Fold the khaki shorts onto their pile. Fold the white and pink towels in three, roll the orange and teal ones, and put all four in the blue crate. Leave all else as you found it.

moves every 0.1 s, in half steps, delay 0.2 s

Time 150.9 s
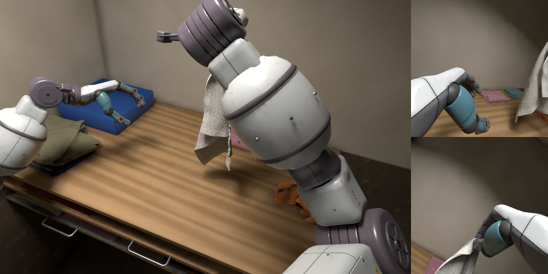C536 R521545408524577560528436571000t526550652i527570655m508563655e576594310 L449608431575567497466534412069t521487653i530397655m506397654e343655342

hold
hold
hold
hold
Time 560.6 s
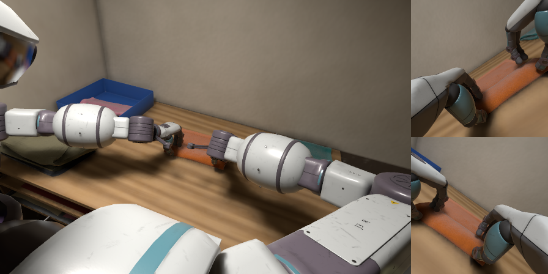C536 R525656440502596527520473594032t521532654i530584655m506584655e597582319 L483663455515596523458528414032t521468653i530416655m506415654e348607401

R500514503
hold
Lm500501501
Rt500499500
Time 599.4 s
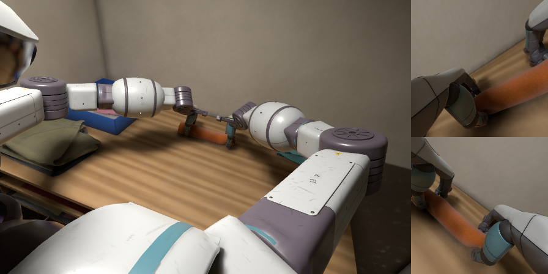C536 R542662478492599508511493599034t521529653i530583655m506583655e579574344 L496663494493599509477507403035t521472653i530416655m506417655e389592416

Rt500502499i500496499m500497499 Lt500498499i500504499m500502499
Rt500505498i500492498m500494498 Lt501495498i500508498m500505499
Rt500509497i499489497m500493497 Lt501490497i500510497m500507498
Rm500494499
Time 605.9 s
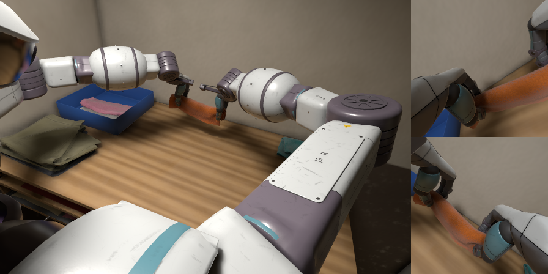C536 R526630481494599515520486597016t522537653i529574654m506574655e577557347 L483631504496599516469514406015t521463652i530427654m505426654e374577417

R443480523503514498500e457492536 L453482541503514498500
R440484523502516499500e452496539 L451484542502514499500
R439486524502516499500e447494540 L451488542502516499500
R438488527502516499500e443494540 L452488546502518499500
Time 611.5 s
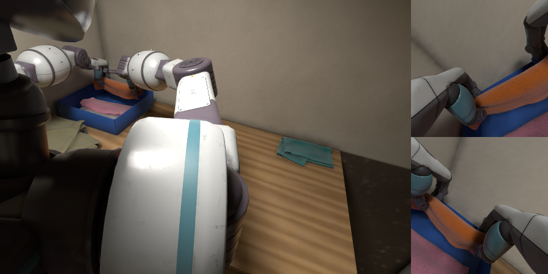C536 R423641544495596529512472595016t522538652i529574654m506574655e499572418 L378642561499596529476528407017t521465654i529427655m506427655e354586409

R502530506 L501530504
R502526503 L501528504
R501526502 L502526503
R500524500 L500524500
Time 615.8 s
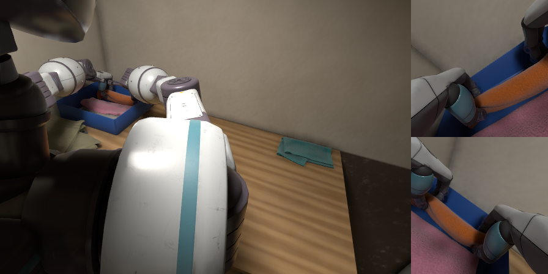C536 R424658545494597522513479597016t522538653i529573654m506574655e490585416 L379659562496597522476521405017t521465654i529427655m506427655e377590415

Rt499483500i500521500m500516499 Lt500515499i500479499m500479499
Rt500484500i500518499m500516500 Lt500512499i500485499m500484499
Rt500492500i500508500m500509500
Rt500497500i500502500m500506500 Lt500502500m500497500
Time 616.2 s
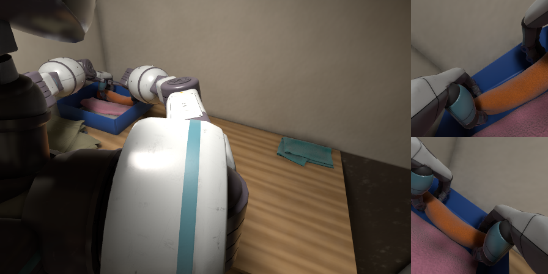C536 R424658545494597522513479597041t521527653i530589655m506587654e490585416 L379659562496597522476521405043t521475654i530411655m506413654e377590415

Rm500503500
Rm500503500
Ri500499500
R500500500498500501500
L499500498497500500500e550478511
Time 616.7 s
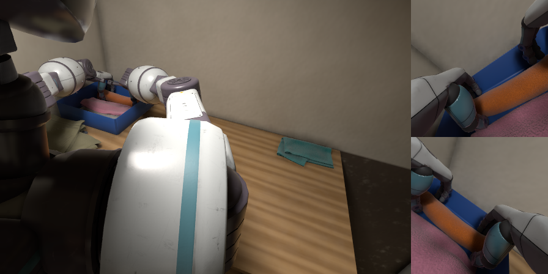C536 R424658545494597522512479597057t521519653i530597654m506597654e490585416 L379659562496597522476521405057t521481653i530404654m506404654e377590415

R499500498496500501500e502512499 L499498498e552476512
R500500497m499500500e500514497 L505498497e507494503
R499502496m500499500e502510499 L499502496497500502500e474510494
R495500496497500500500 L497500495497500502500e480506497
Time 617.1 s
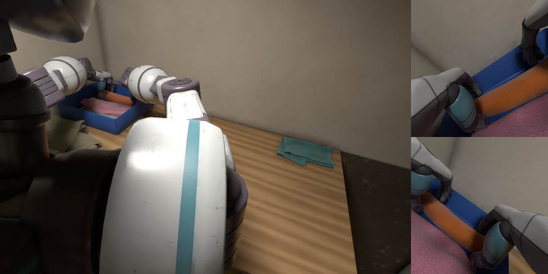C536 R424658545494598520513481597057t521519653i530596655m506598654e490585416 L378659562497598521476520405057t521481653i530404654m506404654e383587417

R495500496m500499500 L497500495496500501500e493500500
R500498497497500502500 Le501496502
R503498498 L500496497498500501500
R500496497497500500500 L500494497498500501500e506494501
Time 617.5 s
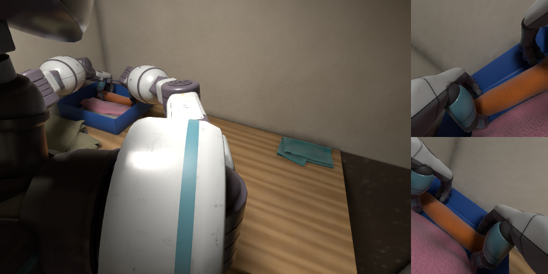C536 R423658544494598519513482598057t521519653i530596655m506597654e490587416 L378659561496598519476517405057t521481653i530404654m506404654e379588416

R497496495497500500500 L498496497497500500500e515492504
R495496496497500500500 L499498496496500501500
R499500496496500501500 L497500495
R498494497 L500492500498500501500
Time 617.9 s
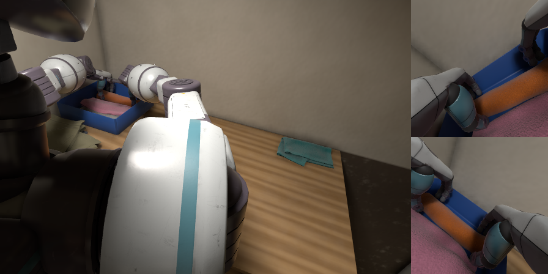C536 R423657543493598517513484598057t521519653i530596655m506597654e491586416 L378658560496598517476516404057t521481653i530404654m506404654e380587416

L498492497e500494500
R499498498 L499496498e510492503
L502496499e510494503
Le504500502
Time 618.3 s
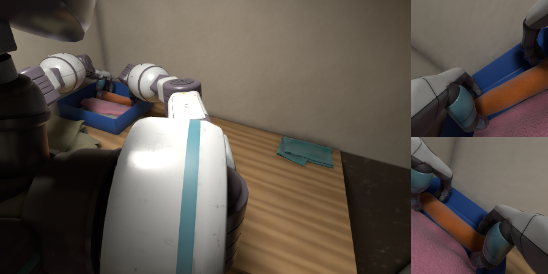C536 R423657542493599515513486598057t521519653i530596655m506597654e491585416 L377657560495599516476514404057t521481653i530404654m506404654e380587416

R498498501
R500498500
hold
hold
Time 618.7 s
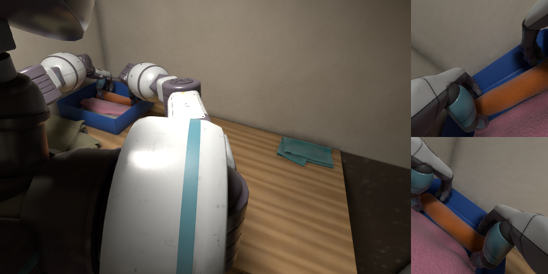C536 R423656542493599515513486598057t521519653i530596655m506597654e490585416 L377657560495599516476514404057t521481653i530404654m506404654e381586416

hold
hold
R500498500 L498498501e487506499
L500496503e470510496
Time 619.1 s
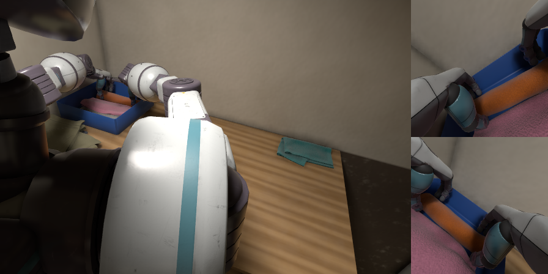C536 R423656542493599515513486598057t521519653i530596655m506597654e491585416 L377657560495599516476514404057t521481653i530404654m506404654e381586416

R501492502502500499500 L500492503502500499500e457512494
R500486503504500499500 L501488502503500498500e449510490
R501478502507500500500 L498478501506500498500e445506488
R502476499 L499476498506500498500e444504486
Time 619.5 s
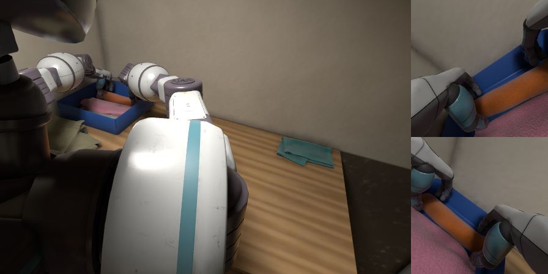C536 R423655542494599516513485598057t521519653i530596655m506597654e492585417 L378656560495598517476515404057t521481653i530404654m506404654e376587416

R502472499504500499500 L502472496506500498500e442502484
R499468496506500498500 L501470494508502497500
R499462491507500500500 L499460491508502497500
R502456486507500500500 L498456487506500498500
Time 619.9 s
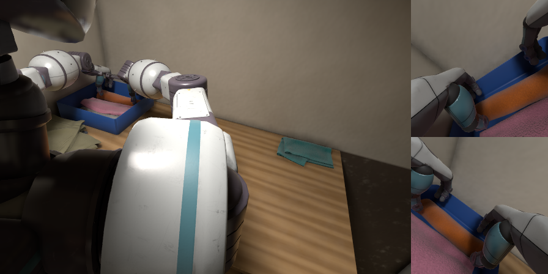C536 R423650543494598520512481597057t521519653i530596655m506597654e495582417 L378650560495598521476519405057t521481653i530404654m506404654e365588413

R502454482504500499500 L502454482505500497500
R502454479502500499500 L501454477
R499458474e531470502 L498456472
R499458467e536466502 L496458466
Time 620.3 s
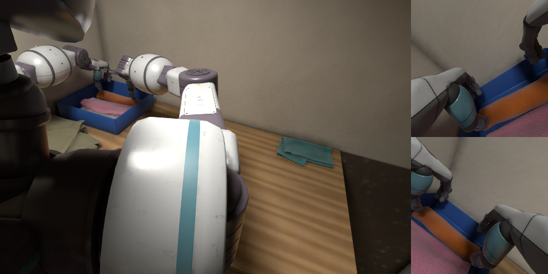C536 R423641540494597525513476596057t521519653i530596655m506597654e502578418 L378642558497597525476523406057t521481653i530404654m506404654e351587409

R497458458497500500500 L493458459
R497460451 L492458454497500500500e440476471
R496462449496500501500 L493462451496500501500
R495470452494500502500 L492468454
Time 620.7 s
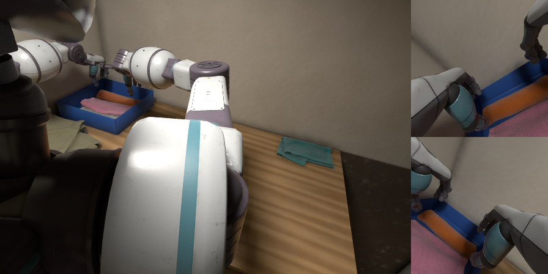C536 R423633533494597525513476596057t521519653i530596655m506597654e510572418 L377633551497597525476524406057t521481653i530404654m506404654e339584403

R496478466 L493480466496500501500
R498488480494500499500 L495488479
R499496491
hold
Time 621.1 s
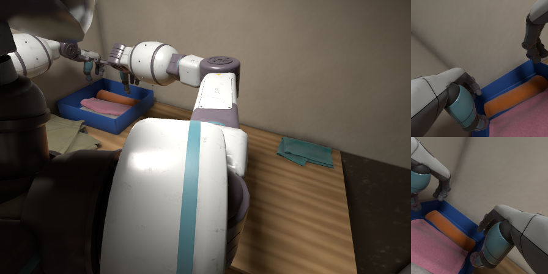C536 R422626523494597523513478597057t521519653i530596655m506597654e517568418 L375627541496597524476522405057t521481653i530404654m506404654e329581397

hold
hold
hold
hold
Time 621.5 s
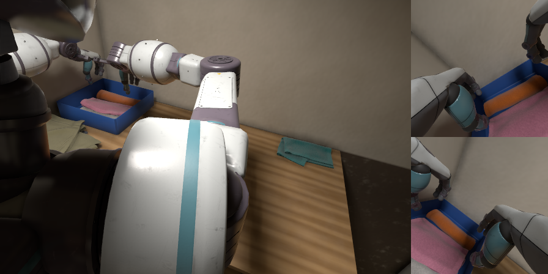C536 R422626522494598521513479597057t521519653i530596655m506597654e517567418 L375626541496597523476521405057t521481653i530404654m506404654e328580397

B498500496
L500500500 B494502484
B488504467
B482506450
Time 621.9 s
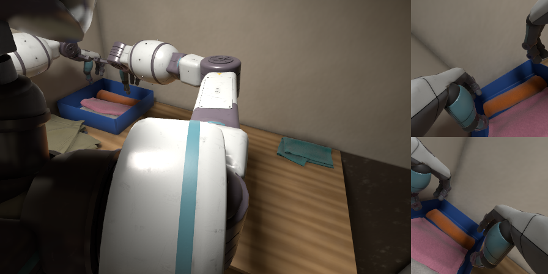C536 R423625522494598521513480597057t521519653i530596655m506597654e517567417 L376626541497597523476521405057t521481653i530404654m506404654e328580397

B477507439
R504496495 B474507432
B474507432
L497500500500500500500 B476507436
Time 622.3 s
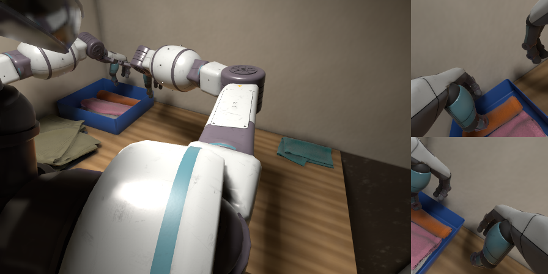C536 R451626517497598522525480595057t521519653i530596655m506597654e531567401 L407626541500597523464521409057t521481653i530404654m506404654e341580405

B479507446
B485505459
B491503476
hold
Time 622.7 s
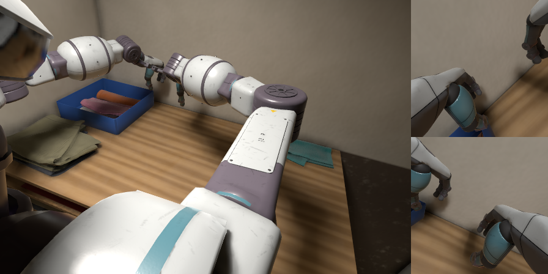C536 R493625501501597522544479587057t521519653i530596655m506597654e547567374 L455626533504597522446521418057t521481653i530404654m506404654e361580413

hold
L500504503
hold
hold
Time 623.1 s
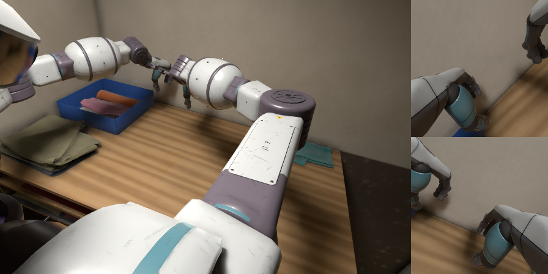C536 R498626498502598522546480586057t521519653i530596655m506597654e550567367 L460626532505597522444521420057t521481653i530404654m506404654e366580414

hold
hold
hold
hold
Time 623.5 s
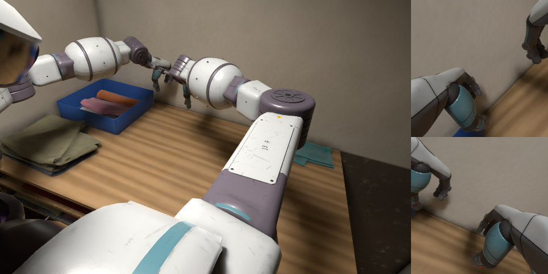C536 R498625498502598522546479586057t521519653i530596655m506597654e550567367 L461626532505597522444521420057t521481653i530404654m506404654e366580414

R509500496500502500500t500503500i500497500m500497500 L499498498t500496500i500503500m500503500
R521498488497506500500t500507500i500493500m500494500 L497494492497498500500t500494500i500504500m500504500
R539498475496510501500t500510500i500490500m500491500 L496490483495496496500i500504500m500505500
R556500465493514500500t500511500i500489500m500489500 L494488477494496495500t500495500i500504500m500504500
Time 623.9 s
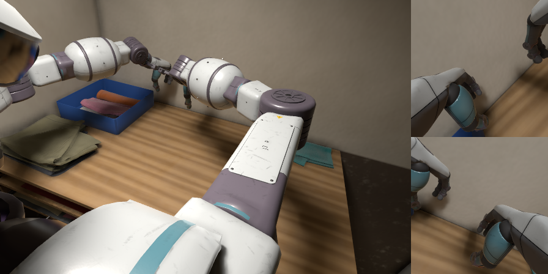C536 R499626498502598522547480586054t521520653i530595655m506595654e550567367 L460626532505597522444521420054t521479653i530405654m506405654e365580414

R572504456493520500500t500510500i500495500m500490500e543490474 L492488474491496494500t500498500i500501500m500501500
R578502455491522501500t500502500i500495500m500495500e542486473 L492486471488494494500t501488498i500508499m500503499
R584502453490524500500t500502500m500497500e542490473 L492486469488494494500t500499500i500501500m500501500
R585502454490524500500i500498500e539494472 L494486470490494493500t500494499i500504500m500502500
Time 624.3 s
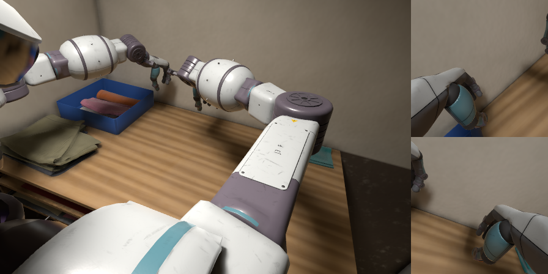C536 R511626490504598517557483580031t521532653i530584655m506583654e557567363 L459623527508598517448519417044t521474653i530409654m506409654e362580413

R583508454491526501500t501509498i500494498m500497499e538496473 L494488470490494493500t500505501i500498501m500500501
R582504457491526501500t500502500i500499500m500499500e535494473 L495482472490494493500
R583506458491526501500t500504500i500497500m500499500e531496475 L495486472490494493500t500504501
R584506460491526501500t500508498i500495499m500497499e529500475 L495488472490494493500
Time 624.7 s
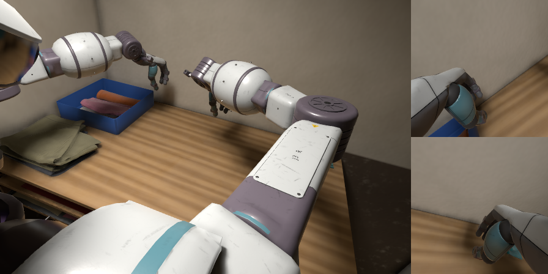C536 R529627480506599511571488570023t522536652i530579654m506581654e566565357 L458620520513599511452515413038t522470653i530412654m506411654e356579412

R583506461493526500500t500499500i500501500m500501500e527500476 L498486472490496493500
R581506462494528502500e527500476 L500486473490496493500
R579510463495528503500e525504477 L499490474491494494500
R582508467497528502500i500502501e524504478 L500488476491494491500
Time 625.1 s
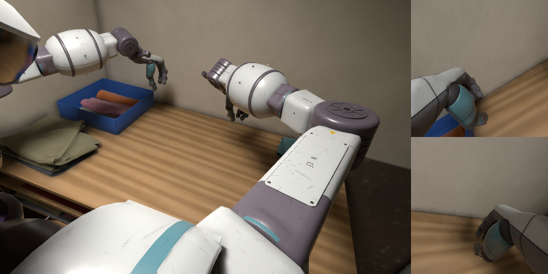C536 R545628473506600506581492558016t522541652i530576653m506579653e573565351 L458617514517598505456512411042t521473653i530411655m506410655e352578410

R581508469498528501500e521502478 L500482476491494491500
R580514468498528501500e521506481 L499490474491494494500
R580514468498530501500e519508482 L501486477493494493500
R580514471500530503500e516510484 L504488478491494491500
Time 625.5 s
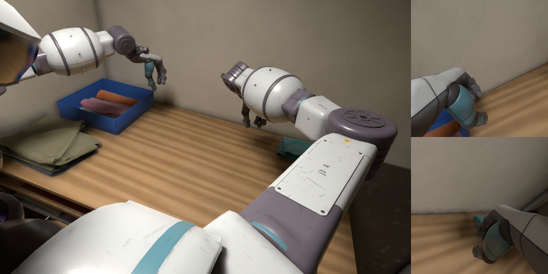C536 R564630465504600503592495538025t522535653i530581655m506581654e578566346 L458615508523597499461508408042t521473653i530411655m506410655e349578409

R579516473498530504500e512510486 L505486477491496491500
R580520475498530504500e509510489 L504488475493496493500
R578526475498532501500e506514491 L505492477493494493500
R577522477501532502500e504514495 L508486477493494490500
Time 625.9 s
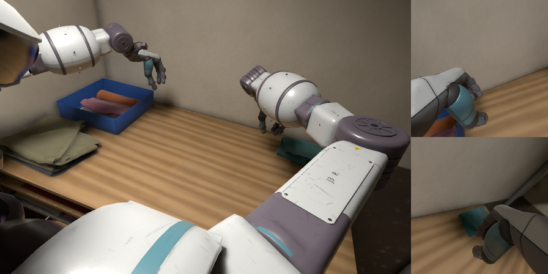C536 R581633459502600501599498517025t522535653i530581655m506581654e582568342 L459612503529596495465506406042t521473653i530411655m506410655e346577408

R577524477500532503500e500516497 L508488477493494490500
R580528478500532503500e497518502 L510490476494494492500
R579530481500534503500e493518507 L511490477494494492500
R578530482500534503500e488518511 L513488476494496492500
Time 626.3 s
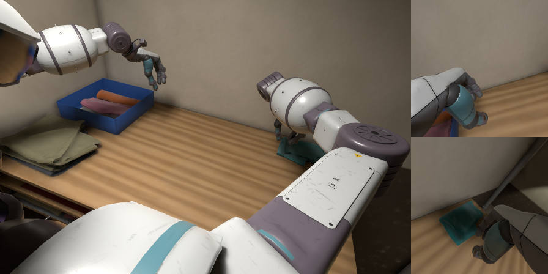C536 R595638454500600501600501496025t522535653i530581655m506581654e583571341 L460609498534594493469504405042t521473653i530411655m506410655e343578406

R574534484500534503500e483520517 L512490479494496492500
R574530487501534502500e475518523 L512488479494494492500
R567530487500532500500e468520528 L512492482494494492500
R559526490500528500500e465516530 L511490485497496492500
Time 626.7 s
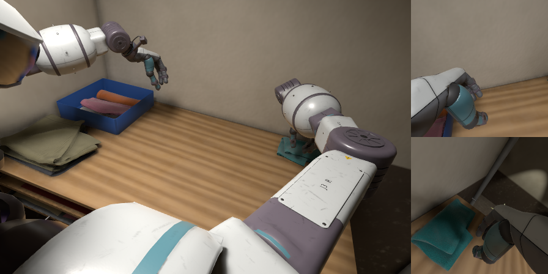C536 R613645450496600501595504469026t522535653i530581655m506581654e581575343 L464607493541591490474502404042t521473653i530411655m506410655e341578406

R541522493500520500500 L508496487497498495500
R525512497502512499500 L504498492498498497500
R510502500
L502498499
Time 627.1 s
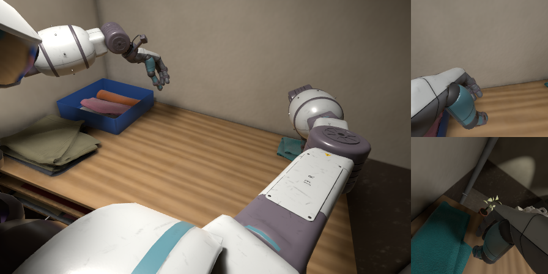C536 R624651448495600502588506452026t522535653i530581655m506581654e574579349 L466606489545589489477500403042t521473653i530411655m506410655e340578405

L502500499
hold
hold
hold
R500502500
